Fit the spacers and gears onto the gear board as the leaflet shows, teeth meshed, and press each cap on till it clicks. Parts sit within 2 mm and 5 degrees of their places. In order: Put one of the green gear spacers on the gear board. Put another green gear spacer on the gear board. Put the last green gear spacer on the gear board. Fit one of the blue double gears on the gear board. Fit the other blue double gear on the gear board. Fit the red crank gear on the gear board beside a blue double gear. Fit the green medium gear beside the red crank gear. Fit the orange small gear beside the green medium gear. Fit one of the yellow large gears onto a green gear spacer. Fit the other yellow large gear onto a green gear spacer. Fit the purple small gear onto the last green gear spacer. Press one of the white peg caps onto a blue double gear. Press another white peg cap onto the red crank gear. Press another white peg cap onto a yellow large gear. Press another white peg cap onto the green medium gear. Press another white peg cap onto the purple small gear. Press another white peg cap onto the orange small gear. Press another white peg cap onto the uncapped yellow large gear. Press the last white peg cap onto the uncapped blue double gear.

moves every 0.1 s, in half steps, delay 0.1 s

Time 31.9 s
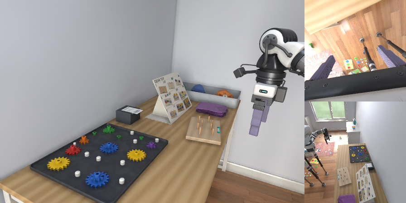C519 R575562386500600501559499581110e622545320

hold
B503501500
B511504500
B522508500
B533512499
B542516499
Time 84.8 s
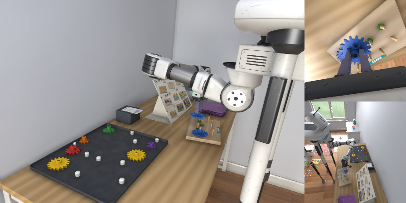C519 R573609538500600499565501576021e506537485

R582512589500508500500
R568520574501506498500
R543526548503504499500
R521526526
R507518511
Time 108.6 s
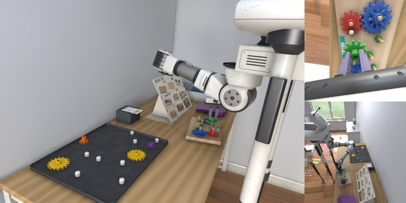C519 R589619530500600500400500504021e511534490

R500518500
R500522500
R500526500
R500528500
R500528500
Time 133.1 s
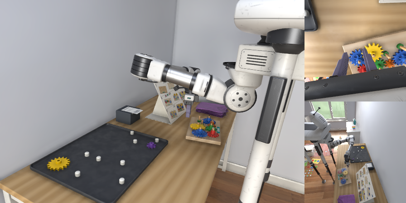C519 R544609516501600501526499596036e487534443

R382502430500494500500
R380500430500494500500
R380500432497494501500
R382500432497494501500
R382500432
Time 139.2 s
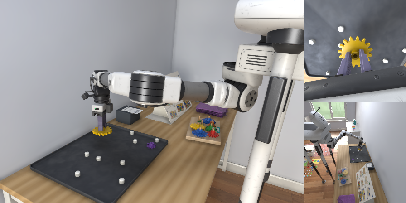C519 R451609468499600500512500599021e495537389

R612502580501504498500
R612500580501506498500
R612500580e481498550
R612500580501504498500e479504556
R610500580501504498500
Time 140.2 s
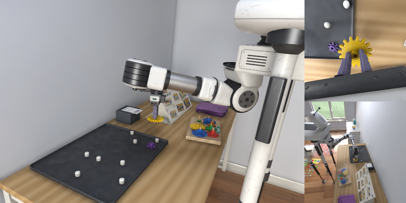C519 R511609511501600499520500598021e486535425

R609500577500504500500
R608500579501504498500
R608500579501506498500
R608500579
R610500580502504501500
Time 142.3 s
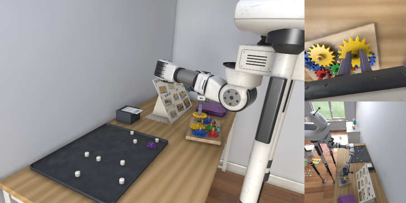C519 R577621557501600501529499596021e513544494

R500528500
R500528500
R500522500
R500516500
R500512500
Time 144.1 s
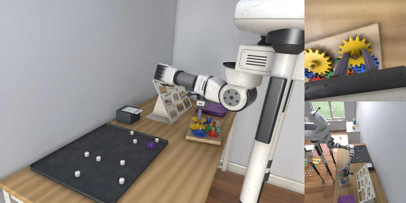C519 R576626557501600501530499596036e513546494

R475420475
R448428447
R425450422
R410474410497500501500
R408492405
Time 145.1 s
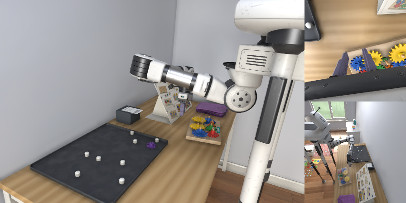C519 R538609518501600501530499596036e487534440

R406500405
R406502405
R408506405
R414522412
R421542420
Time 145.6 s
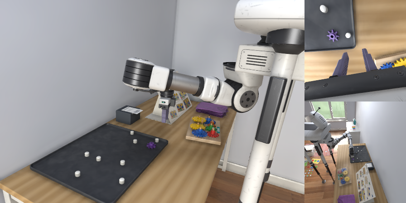C519 R512610493500600501530499596036e490534404

R442564440
R464574462
R482562483
R494542494
R498522499
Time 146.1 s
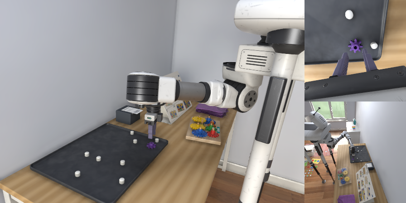C519 R501626481500600500530500595036e492542395

hold
hold
hold
hold
R501516503
R503532503
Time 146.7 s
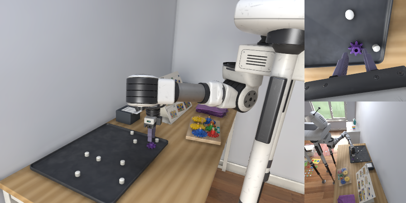C519 R501629481500600500529500596036e491543395

R503536503
R501530503
R500518500
hold
hold
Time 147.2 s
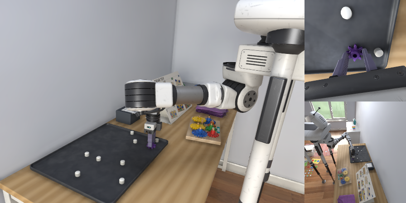C519 R501636482500600500530500596036e490547397

R500500500500500500464
hold
hold
hold
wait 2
R500496500
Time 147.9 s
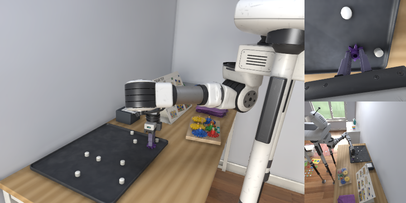C519 R501636482500600500530500596021e490547397

R500480500
R500460500e504484493
R500454500
R500460500
R501476498
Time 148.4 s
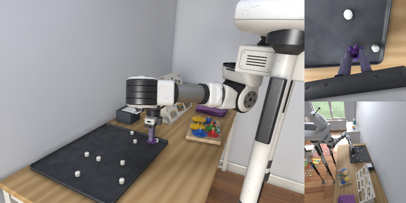C519 R501627482500600500530500596021e491542395

hold
hold
R499500502
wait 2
R502484501
R505464504
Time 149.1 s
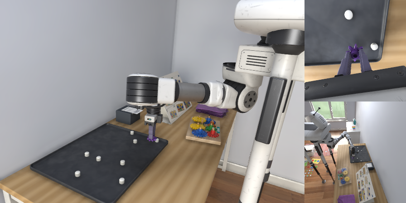C519 R501624482500600500530500596021e492541395

R518444515
R537434529500498500500
R564444549500496500500
R583462566500494500500
R594480576500494500500
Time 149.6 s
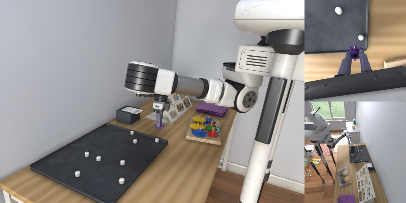C519 R514610492500600500527500596021e489533407

R598494580501494498500
R598500580501494498500
R598500578501494498500
R600500578500494500500
R599500580502494501500
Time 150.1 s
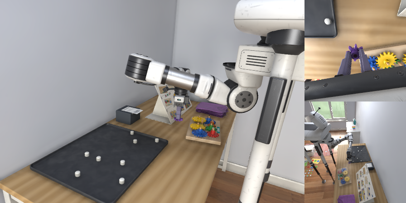C519 R542609513500600500521500598021e487533443

R599500580503496499500
R598500578503496499500
R598504578501494498500
R594510576501494498500
R581524566502494501500
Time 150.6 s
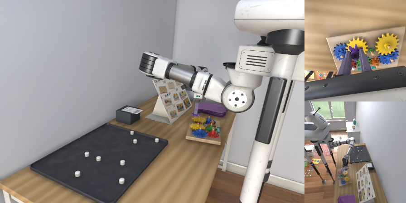C519 R569610535501600500516500599021e500535477

R563534551
R537536529
R514530513
R503518503501500498500
hold
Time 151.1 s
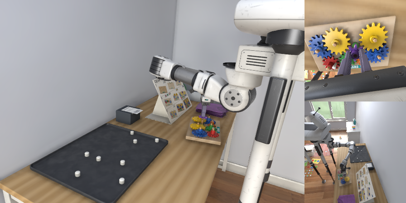C519 R578618542501600500515499599021e507540488

hold
hold
R497508501502498501500
R497516501501496503500
R500518500
R500518500
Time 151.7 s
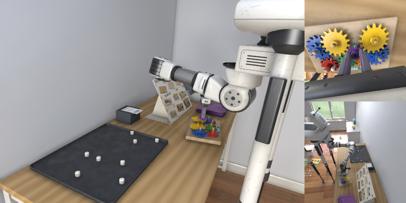C519 R578621542500600501513499599021e508541488

R500522500
R500528500
R500528500
R500524500
R500516500
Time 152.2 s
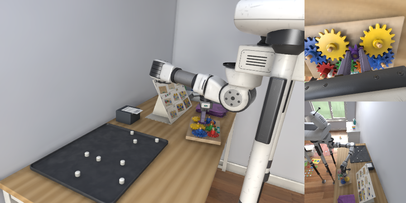C519 R578627542500600501513499599021e508544489

R500510500
hold
R500502500
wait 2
R500502500501500498515
hold
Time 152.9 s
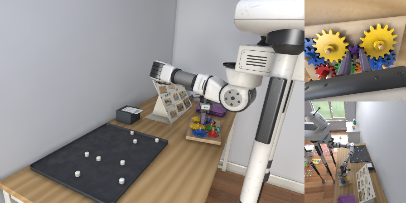C519 R578629542500600501513499599021e508545489

R500502500500500500500
hold
hold
hold
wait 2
R500480500
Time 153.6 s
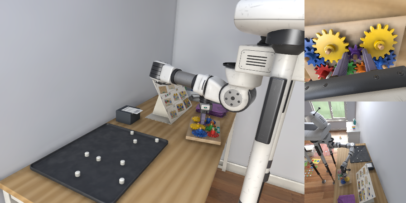C519 R578629542500600501513499599036e508545489

R496458499
R484434490e486468478
R467420480e472462459
R431430462
R400452447
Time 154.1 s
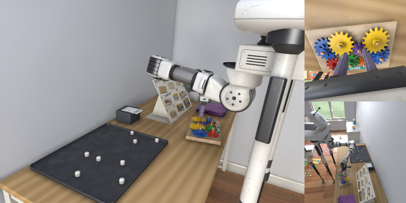C519 R570612538500600502513498599036e501536479

R386476438498500499500
R383492435
R381500434
R381502434
R381500434497500501500
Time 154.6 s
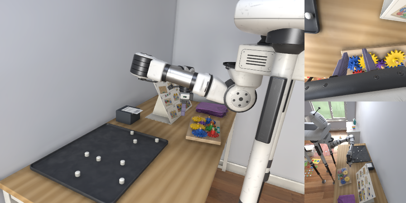C519 R538609520501600501513499599036e488533445

R380500436
R382500437
R383502435
R381502434
R380504436
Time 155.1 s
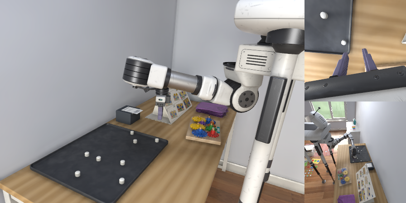C519 R505609503500600501513499599036e487533415

R385520440
R399540444
R423562459
R450574474
R477566488
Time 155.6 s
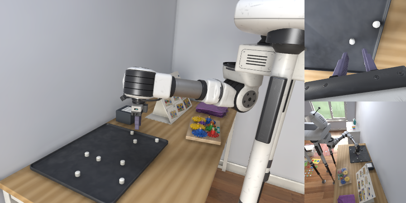C519 R481622490500600500513500599036e489541402

R493544496
R500522500
hold
hold
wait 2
R500514500
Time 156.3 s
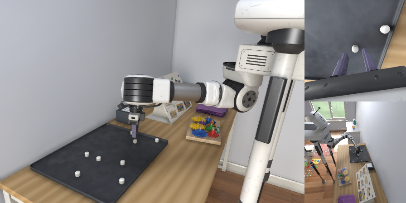C519 R480628489500600500513500599036e489544402

R500528500
R500534500e498526506
R500532500
R500528500
R500520500
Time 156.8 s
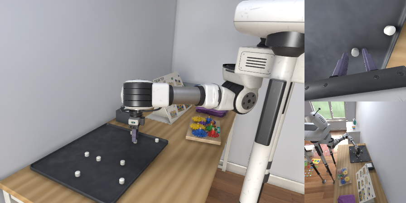C519 R480635489500600500513500599036e488549403

R500514500
hold
hold
R500500500498500499464
hold
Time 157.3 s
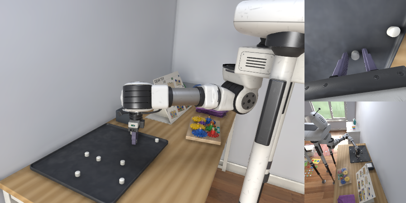C519 R480638489500600500513500599036e488550404

R500500500500500500500
hold
hold
hold
R500496500
R500478500
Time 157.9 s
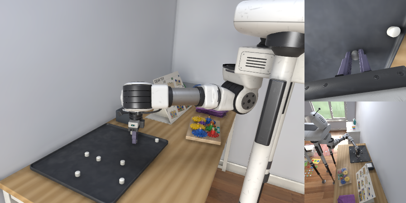C519 R480638489500600500513500599019e488550404

R500460500
R500454500
R500460500
R500476500
hold
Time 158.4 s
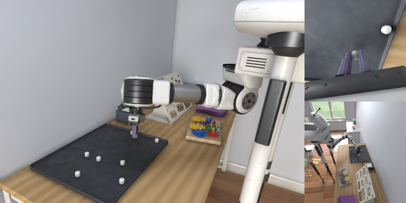C519 R480628489500600500513500599019e489544402

hold
hold
R502480501
R508458503
R527436507
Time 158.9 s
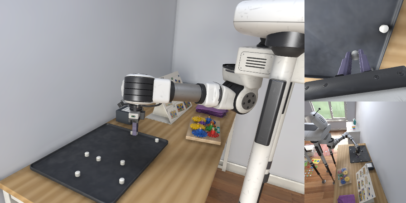C519 R481623490500600500513500599019e489542402

R551424513
R586436525
R616458533
R629482537
R633496539
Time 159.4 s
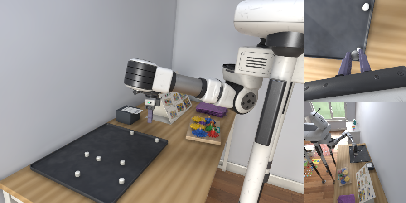C519 R505609497499600500513500599019e489532409

R633500537
R633500537
R633500539
R633500539
R631504538
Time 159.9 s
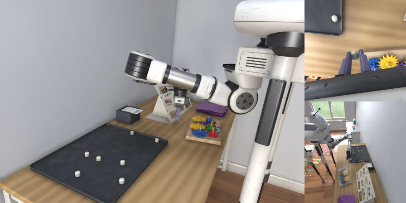C519 R542609507500600500513500599019e488530437

R627512537
R611528534
R588542526
R552546514
R521538505
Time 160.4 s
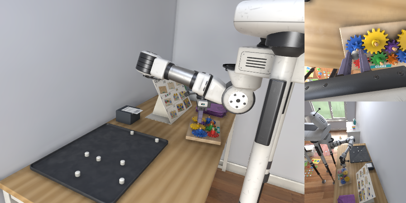C519 R568617514500600499513501599019e495534467

R506522502
hold
hold
hold
R497508501
R497516501
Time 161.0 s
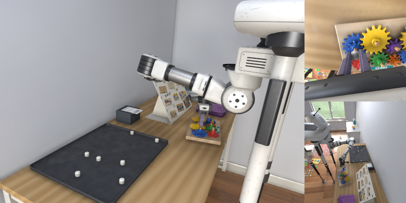C519 R569621514500600500513500599019e495536468

R499518502
R500516500
R500518500
R500518500
R500516500
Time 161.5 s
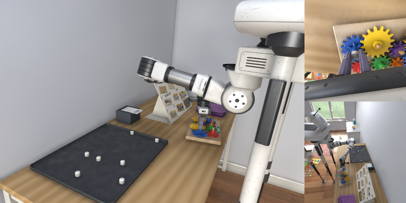C519 R569625515500600500513500599019e495539469

R500516500
hold
R500516500500500500500
hold
hold
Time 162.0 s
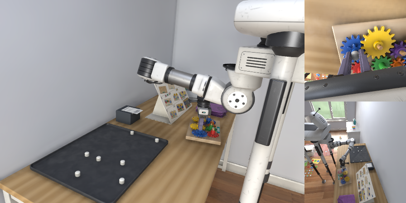C519 R569626515500600500513500599019e495539469

R500504500
R500496500
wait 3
R500496500500500500517
hold
hold
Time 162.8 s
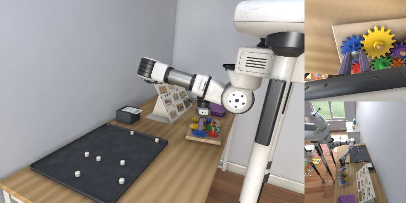C519 R569626515500600500513500599019e495539469

hold
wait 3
R500500500
hold
hold
R500482500
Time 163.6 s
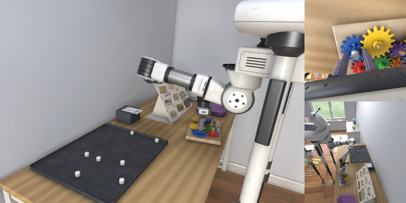C519 R569626515500600500513500599036e495539469

R496462499
R477442492
R456432485500494500500
R441446480500476500500
R430468476500456500500
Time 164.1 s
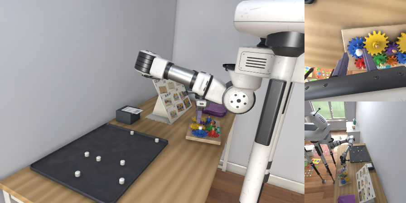C519 R560612512500600501505499600036e492530457

R412484472498446499500
R399492468498444499500
R390498465500444500500
R388500462499444502500
R392504463499444502500
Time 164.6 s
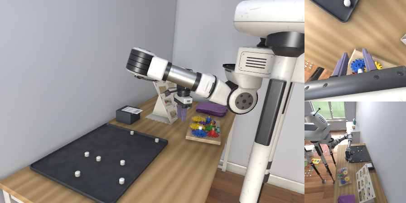C519 R533609503500600500455500589036e488527428

R400512466499446502500
R412524472500448500500
R428538476500454500500e500524456
R445558481499474502500
R460572488499492502500
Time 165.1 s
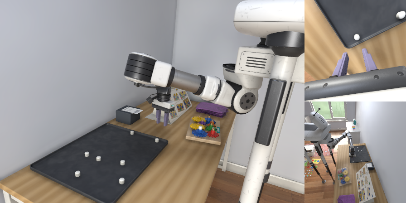C519 R511618496500600500422500563036e488532412

R479562495
R492542497
R498520499
R500506500500500500500
hold
